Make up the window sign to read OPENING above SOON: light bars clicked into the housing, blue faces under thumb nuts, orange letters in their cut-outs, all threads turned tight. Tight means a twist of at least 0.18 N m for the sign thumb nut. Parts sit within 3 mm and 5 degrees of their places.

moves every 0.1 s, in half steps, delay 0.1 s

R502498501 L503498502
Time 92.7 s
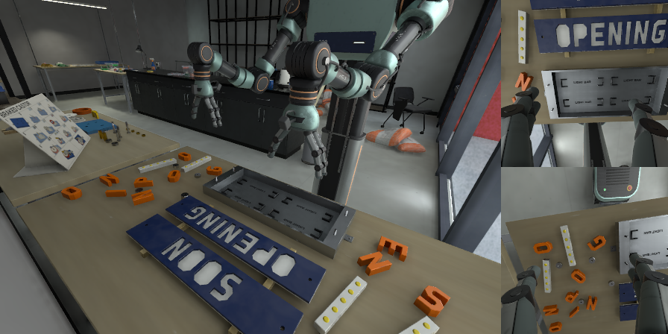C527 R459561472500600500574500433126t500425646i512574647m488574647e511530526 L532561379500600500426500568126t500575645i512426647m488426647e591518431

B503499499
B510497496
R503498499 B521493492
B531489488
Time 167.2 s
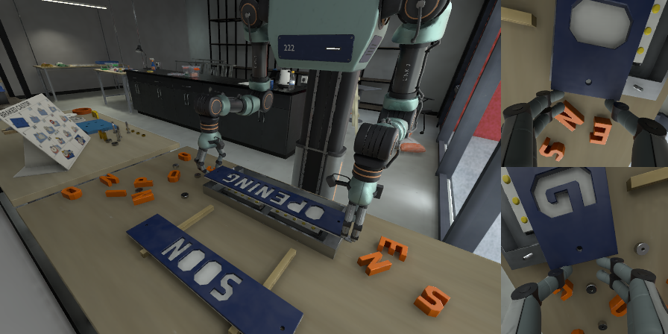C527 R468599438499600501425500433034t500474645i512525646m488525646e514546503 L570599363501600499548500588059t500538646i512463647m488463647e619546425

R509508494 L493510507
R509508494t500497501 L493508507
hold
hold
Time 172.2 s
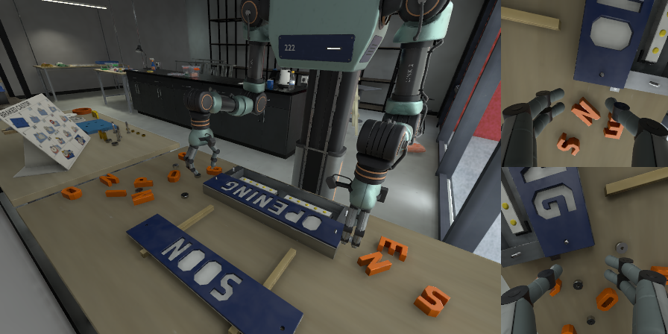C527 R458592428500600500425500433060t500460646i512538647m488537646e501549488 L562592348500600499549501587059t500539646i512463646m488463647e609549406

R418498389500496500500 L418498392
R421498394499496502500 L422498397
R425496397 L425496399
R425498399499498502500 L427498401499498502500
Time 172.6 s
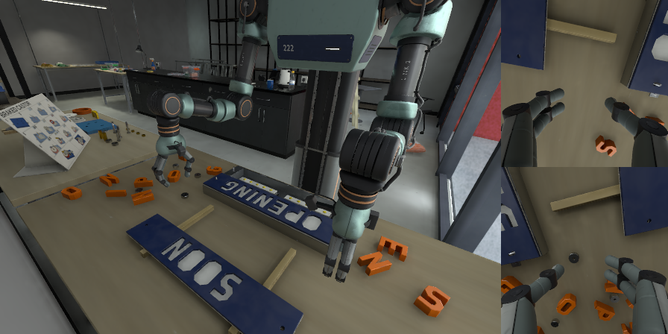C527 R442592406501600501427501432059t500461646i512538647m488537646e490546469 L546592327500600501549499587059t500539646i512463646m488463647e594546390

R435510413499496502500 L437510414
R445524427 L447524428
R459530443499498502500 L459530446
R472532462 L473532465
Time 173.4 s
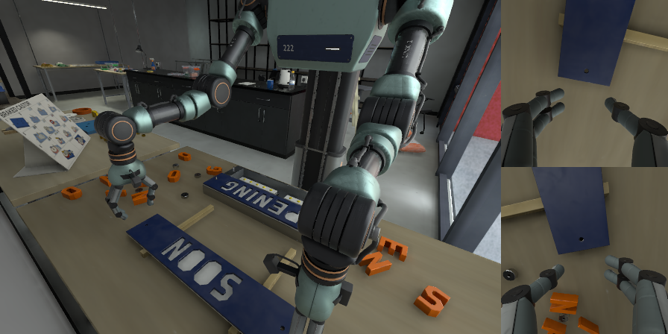C527 R423600381500600501429501430059t500461646i512538647m488537646e473529442 L527600302500600500548500588059t500539646i512463646m488463647e574530367

hold
hold
R499510502 L499510497
R498522503 L498522496
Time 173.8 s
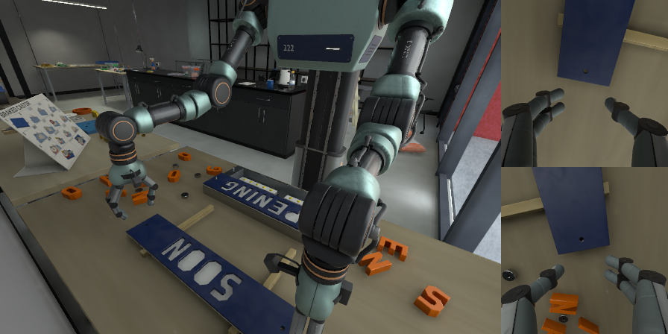C527 R423600381500600500429500430059t500461646i512538647m488537646e473529442 L528600303500600500548500588059t500539646i512463646m488463647e574530367

R499536504 L498534496
R499540502 L498540499
R502532501 L499532502
R503520502 L502520504
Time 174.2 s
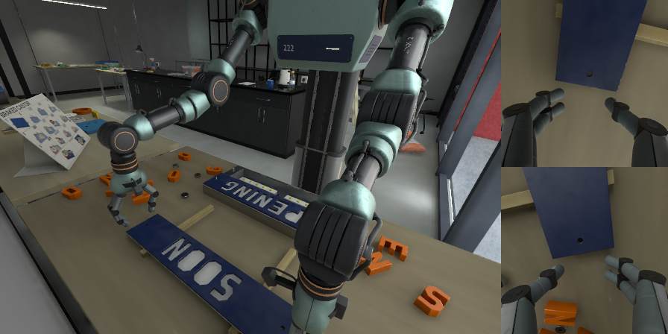C527 R423609381500600501429500430059t500461646i512538647m488537646e471526439 L527609301500600500548500588059t500539646i512463646m488463647e571525363

hold
R502500504 L505500503
L502498504
L502498504500502500500
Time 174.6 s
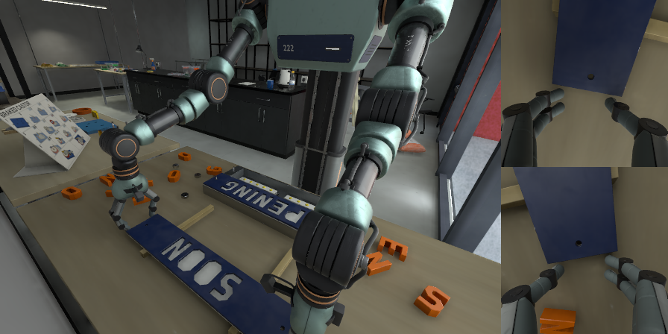C527 R423611381500600500429500430059t500461646i512538647m488537646e471525439 L527611301500600500548500588059t500539646i512463646m488463647e571525363

L501496503
hold
hold
hold
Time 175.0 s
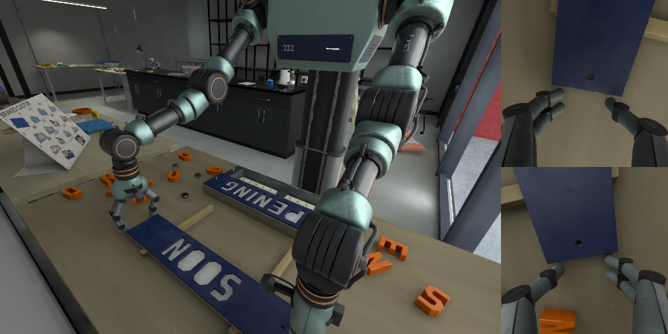C527 R423611381500600500429500430059t500461646i512538647m488537646e471525439 L527611301500600500549500587059t500539646i512463646m488463647e570525363

R504496505
R504494505 L502496504
hold
L502496504
hold
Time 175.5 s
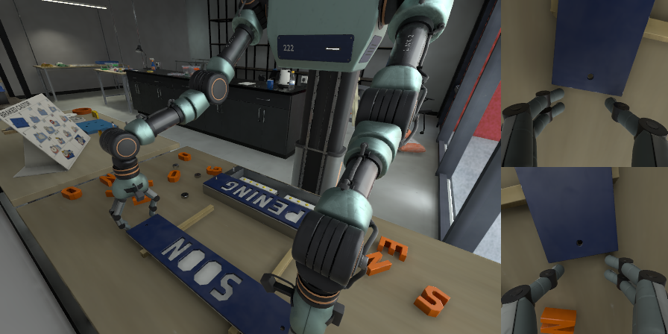C527 R423611381500600500429500430059t500461646i512538647m488537646e471526439 L527611302500600500549500587059t500539646i512463646m488463647e571525363

hold
R506498499 L498496506
R509498497 L496496509
R513496494 L493496510
R512496496 L493498510
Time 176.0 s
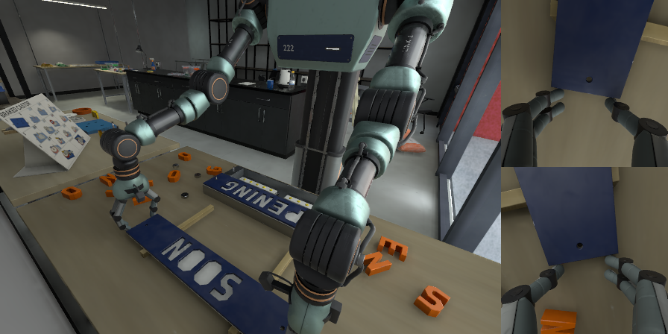C527 R424611380500600500429500430059t500461646i512538647m488537646e471525439 L526611302500600500549500587059t500539646i512463646m488463647e570526364

R511498498 L494496508
R512496496498500499500 L493496510
Ri500499500 L493496510i500501500
R511490495 L493490510
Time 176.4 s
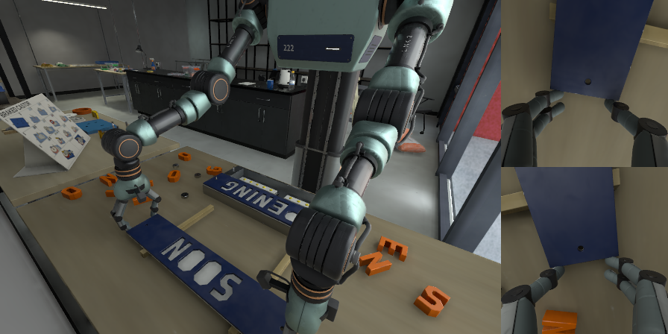C527 R424611380500600500429500430058t500462646i512538647m488537646e472526439 L525611303500600500549500587059t500538646i512462646m488463647e570526364

R511472495 L493472510
R514454500 L497454512
R524442511t500499500 L505442525
R534436525i500498500 L518436538
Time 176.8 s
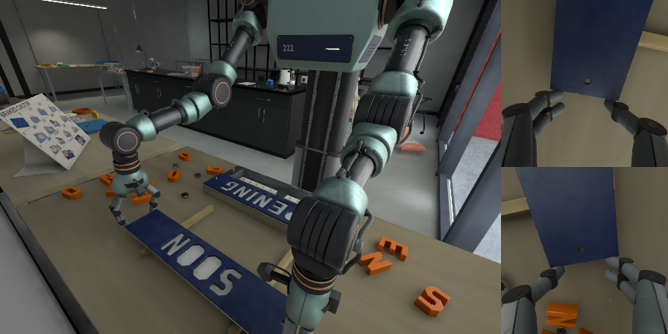C527 R425605380499600501429500430058t500462646i512538647m488537646e474528441 L526605303501600500549500587059t500538646i512462647m488463647e571528366

R544446542 L528446555i500502501
R556468557 L540466570
R562486566 L546486579502498501500i500503500
R565492568i500497499 L548494580
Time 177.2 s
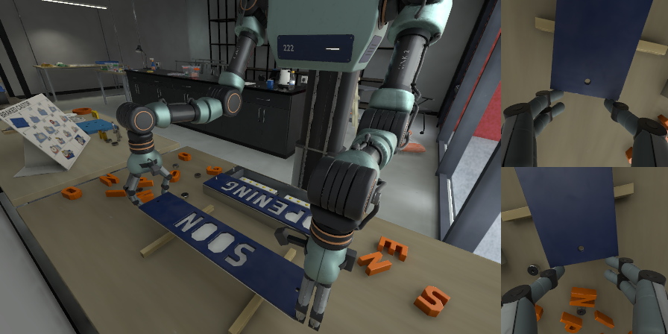C527 R433596391499600500429500430058t500462646i512538647m488537646e482538452 L534596314500600499549500587059t500538646i512462647m488463647e580539377

R567496569 L548496583t500502499
R565496568t500498500 L548496583i500503499
R564496569 L548496583
R566498571 L550496584
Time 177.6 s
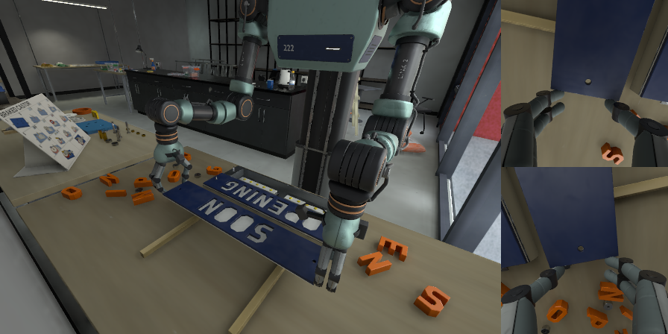C527 R445596407499600500429500429058t500462645i512537646m488537646e492546468 L546596330501600499549501587059t500538645i512463647m488463647e592546392

R565498568 L548496583t500501500
R565496568 L548498583
R564496569 L549498581t500501501
R566498571 L548498583
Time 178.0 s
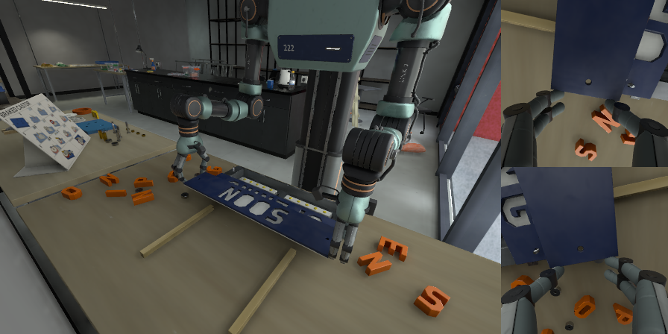C527 R457596423499600501429500429058t500462645i512537646m488537646e503549484 L558596346501600499549501587059t500539645i512463647m488463647e604549407

R567498569 L548496583
R564496569i500498500 L548496583
R564496567 L548498580
R564498567 L548498580
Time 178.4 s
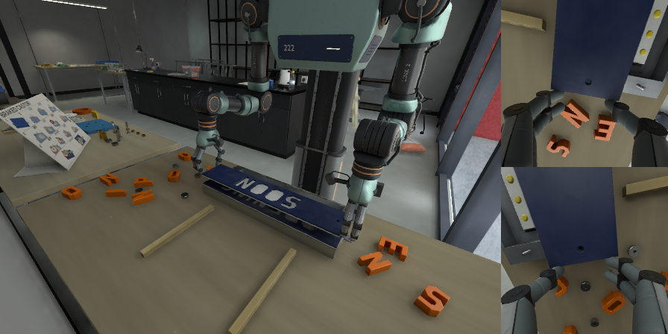C527 R469596439499600501429500429058t500462645i512537646m488537646e513547501 L570596362501600499549500587059t500539646i512463647m488463647e617547422

R564498567t500499500 L548498580t500501500
R562500566 L544500578
R550504551 L534506564
R536510529 L520510542
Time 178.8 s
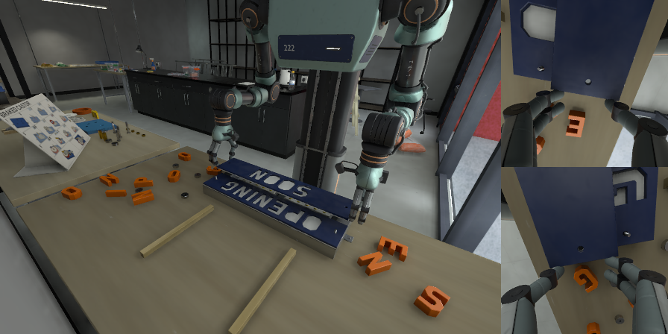C527 R480597454499600501429500429058t500462645i512537647m488537646e523540518 L581596377501600499549500587059t500539646i512463647m488463647e630540437

R522508510 L506508523
hold
R509498494
hold
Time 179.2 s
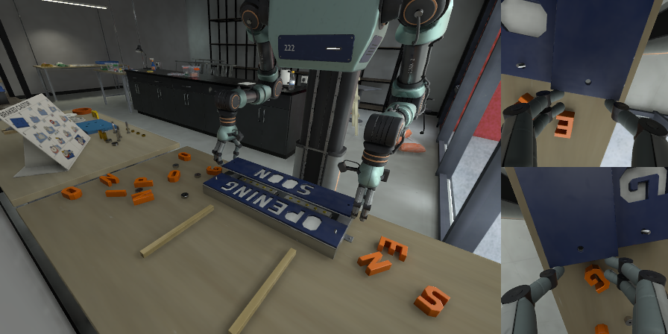C527 R483598457499600501429500429058t500462645i512537647m488537646e526536523 L584598380501600499549500587059t500538646i512463647m488463647e634536442

R509498494i500497500
R509500494 L491500506
R508506491 L491504503
R508508491 L490506501
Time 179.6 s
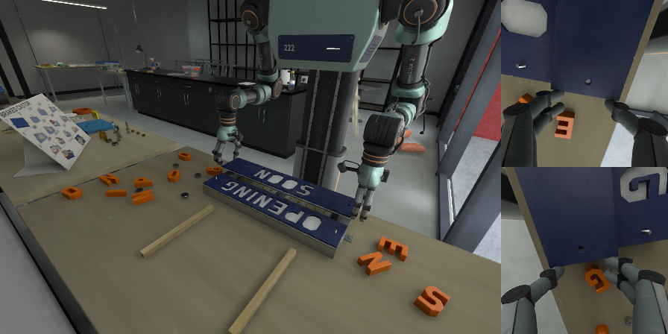C527 R483599457499600501429500429058t500462645i512537647m488537646e526536523 L584599380501600499549500587059t500539646i512463647m488463647e634536442

R508510491 L490508501
R507510493 L491510503
R507508493 L491508506
R509504494 L491504506
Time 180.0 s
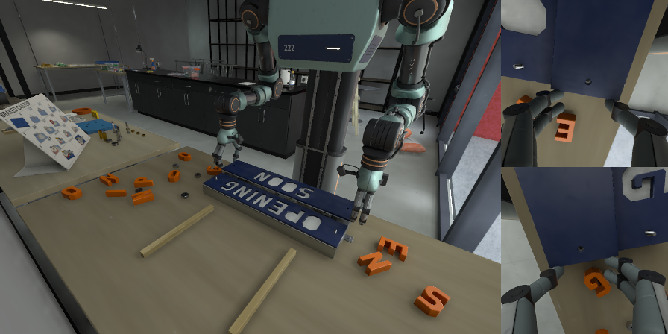C527 R483601456499600501429500429058t500462645i512537647m488537646e527536522 L584601380501600500549500587059t500539646i512463647m488463647e633537441

hold
R509498494
L491498506t500500499
hold
R509502494 L493502507
R509508494i500497499 L493510507t500501500
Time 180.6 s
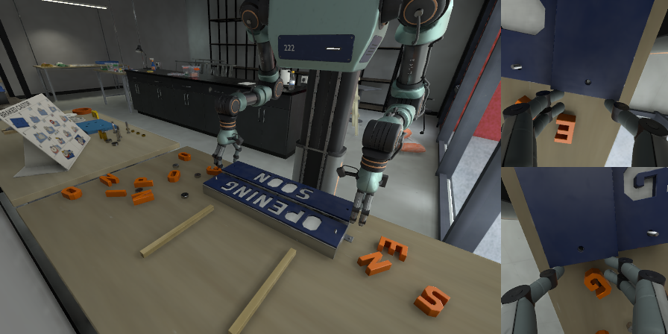C527 R483602457499600501429500429058t500462645i512537647m488537646e527537522 L584602380501600499549500587058t500538645i512462647m488463647e633537441

R509512494 L491514506
R507512493 L491512506
R507512493 L491510506
R507508493 L491508506
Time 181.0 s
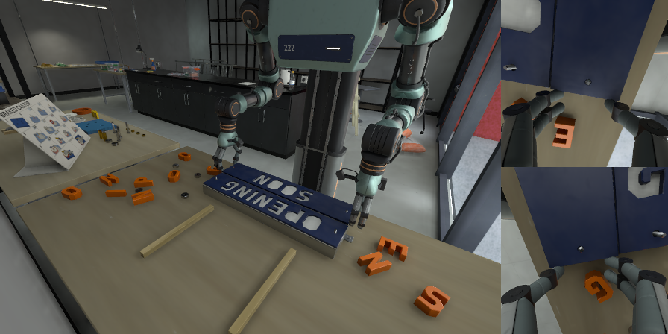C527 R483605457499600501429500429058t500462645i512537646m488537646e527537521 L584605380501600499549500587059t500538645i512462647m488463647e633537441

R509504494 L491504506
R509502494
hold
Lt500501501
Rt500498500i500498500m500501500 L491500506t500502501i500502500m500499500
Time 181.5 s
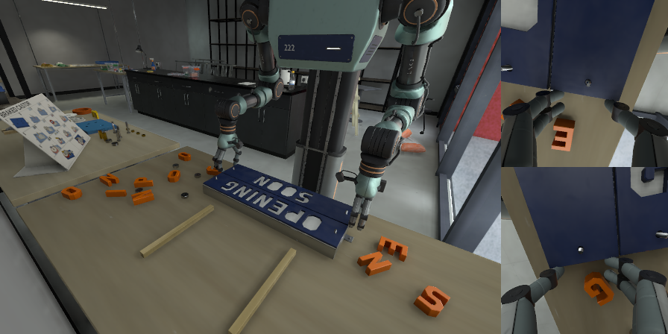C527 R483606457499600501429500429058t500462645i512537646m488537646e527537521 L584606380501600499549500587059t500538645i512463646m488463647e633537441

R506500499 L497498505
R499498504 L504496501
R496496507498500499500 L508496498502500501500t500502500
R496496507 L508496496i500501500
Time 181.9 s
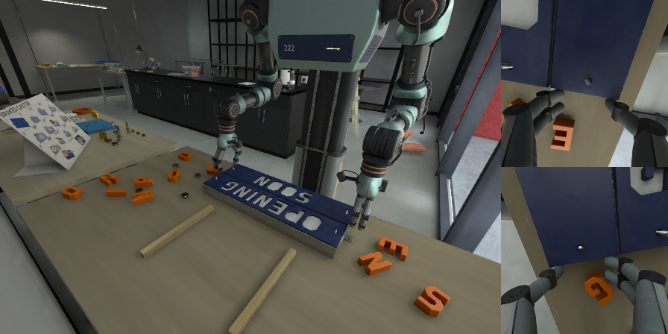C527 R482606457500600500429500430059t500461645i512536646m488537646e526536522 L584605380500600500549500587059t500539646i512463647m488462647e634537440

R496488507i500501500 L508488496t500500499i500499500
R498474503t500501500i500502500 L504474498t500499500
R500456500 L500458500t500499500i500498500
R500442500 L500442500
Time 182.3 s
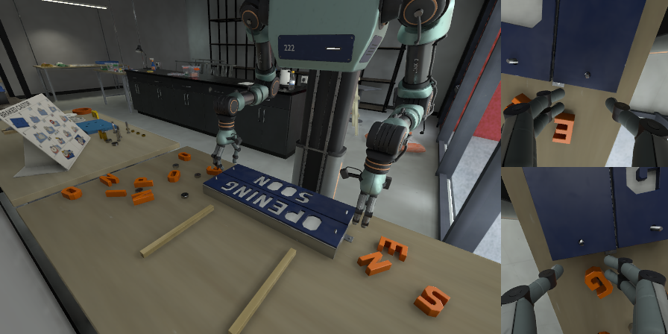C527 R482600458500600500429500429059t500461645i512537646m488538646e523535526 L585600379500600500549500587060t500539646i512463646m488462647e638536438

R500444500 L500444500i500499500
R500462500 L500462500
R500478500 L500478500
hold
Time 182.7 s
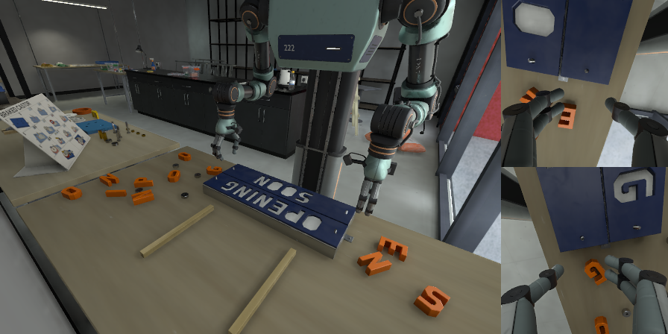C527 R482592458500600500429500429059t500461645i512537646m488538646e520534528 L585591379500600500549500587060t500539646i512462646m488462647e640535436

hold
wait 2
R498498499 L499500497
R497500498 L498502496
R498502496 L498502496
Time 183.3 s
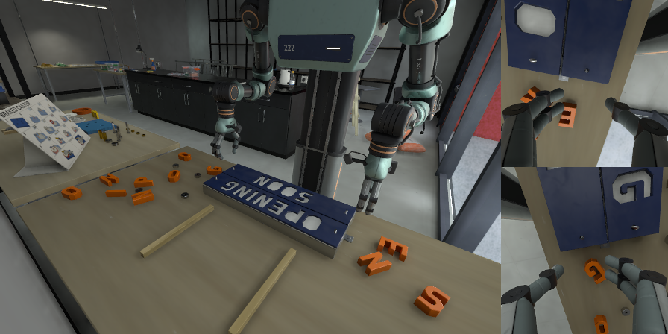C527 R481591458500600500429500429059t500461645i512537646m488538646e519534528 L585591379500600500549500587060t500539646i512462646m488462647e640535436

hold
R500500500
hold
hold
B494504500
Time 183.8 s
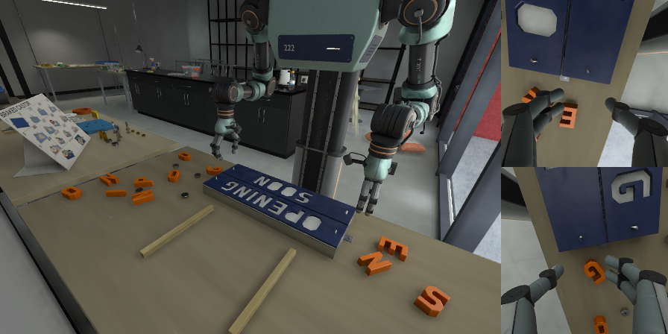C527 R481592458500600500429500429059t500461645i512537646m488538646e519535527 L585591378500600500549500587060t500539646i512462646m488462647e640536435

B481511501
B468518502
B462521502
B464520502
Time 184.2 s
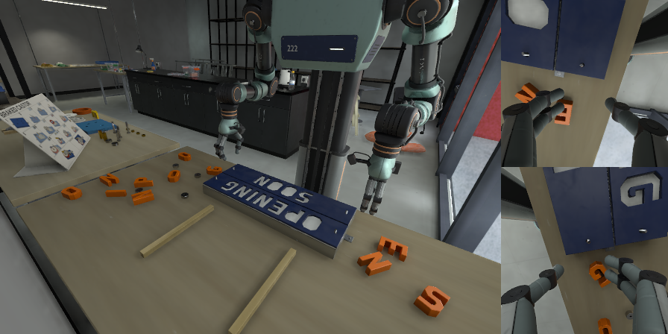C527 R490592461501600500429500429059t500461645i512537646m488538646e531534533 L594591382501600501549499587060t500539646i512462646m488462647e653535441

B474515501
B489506500
hold
hold
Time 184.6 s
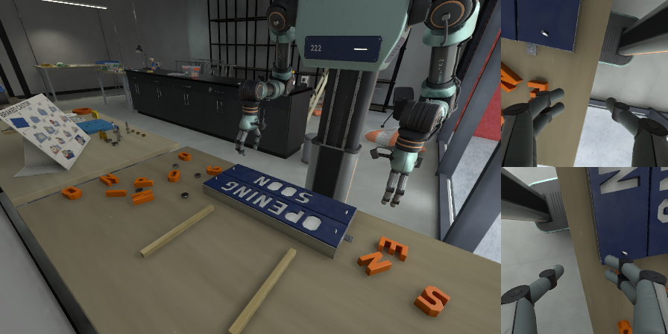C527 R503591466499600499430499429059t500461645i512537646m488538646e538535535 L607591388499600500548501587060t500539646i512462646m488462647e659536444

hold
hold
hold
hold
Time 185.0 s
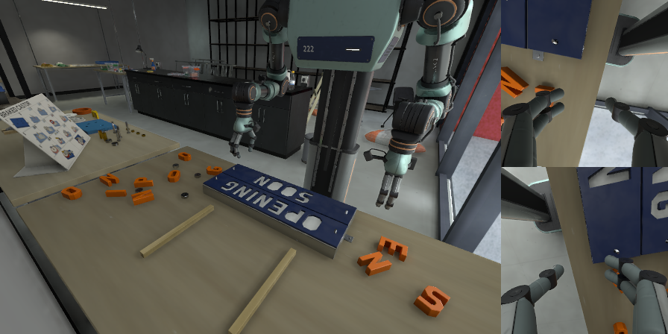C527 R499592465501600500430500429059t500461645i512537646m488538646e538535535 L603591386501600501548499588060t500539646i512462646m488462647e659536444

hold
hold
hold
R470500502500482500500t500505500i500495500m500495500
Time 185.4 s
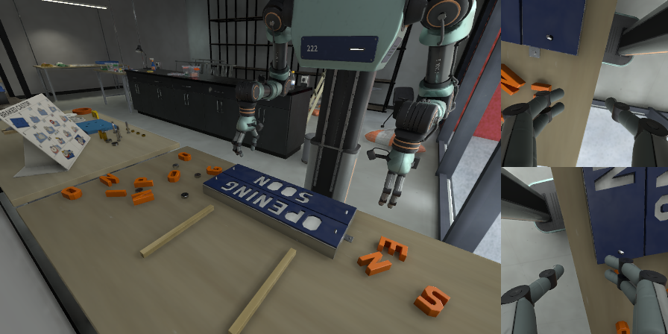C527 R501592466500600500430500429059t500461645i512537646m488538646e538535535 L605591387500600500548500588060t500539646i512462646m488462647e659536444

R445498507499462502500
R423498511499450502500t500505500
R414500510498446499500t500505500i500495500m500495500
R407500510498440499500t500501500i500500501m500500501
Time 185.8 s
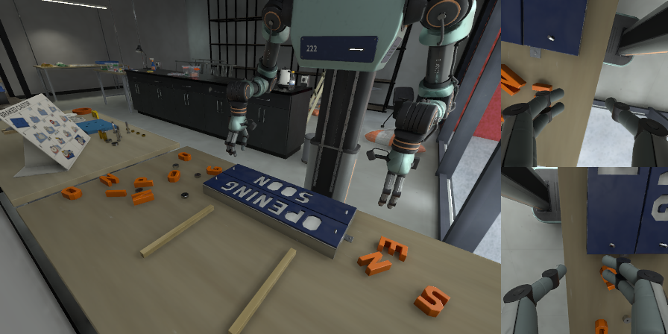C527 R490592467499600499448499414051t500465645i512533646m488533646e517530542 L605591387500600500548500587060t500539646i512462646m488462647e659536444

R392500510497428501500t500509498i500493499m500493499
R384498511497422501500t500503500i500497500m500497500
R381496512499422502500t500509499i500493499m500493499
R378498513499420502500t500498501i500500501m500500501
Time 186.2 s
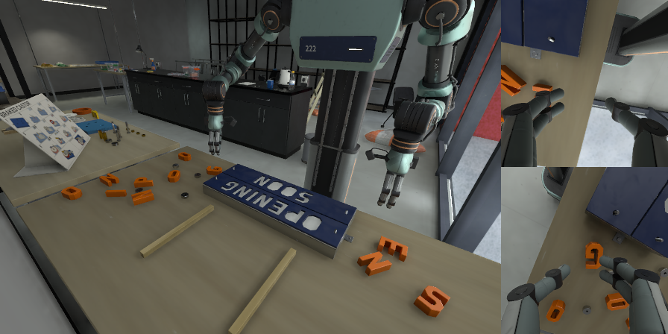C527 R467592469501600498497498400040t500472645i512529646m488529646e487513544 L604591387500600500548500588060t500539646i512462646m488462647e659536444

R386500513497422501500
R394500511497428501500
R401506511499432502500i500501500m500501500
R407524510500432500500
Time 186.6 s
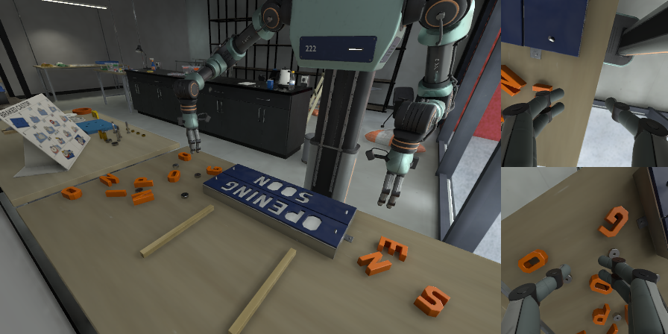C527 R439592472502600497556496417041t500470645i512528647m488528647e476509537 L604591387500600500548500588060t500539646i512462646m488462647e659536444

R420538509500436500500
R443544505500446500500
R469540503501462503500
R489524502501478503500
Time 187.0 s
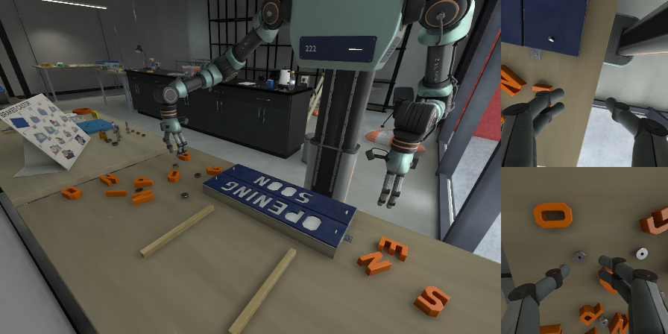C527 R424599474505600497583494445041t500470645i512528647m488529647e477519528 L604591387500600500548500588060t500539646i512462646m488462647e659536444

R499508502
hold
hold
hold
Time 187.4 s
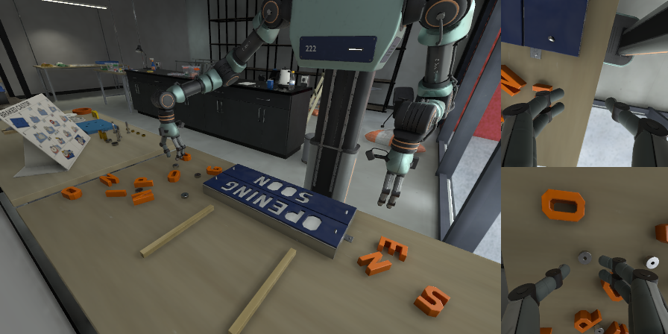C527 R422603474504600498588495454041t500470645i512529647m488529647e478522525 L604591387500600500548500588060t500539646i512462646m488462647e659536444

R503498499
R504496501
R507496500
hold
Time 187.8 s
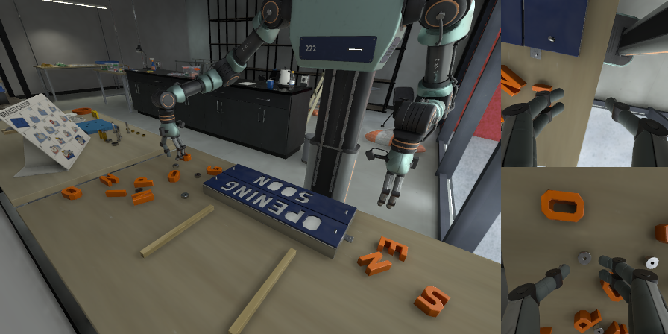C527 R423603474504600498588495453041t500470645i512529647m488529647e478522525 L604591387500600500548500588060t500539646i512462646m488462647e659536444

hold
R503510499
R503524499
R503536499
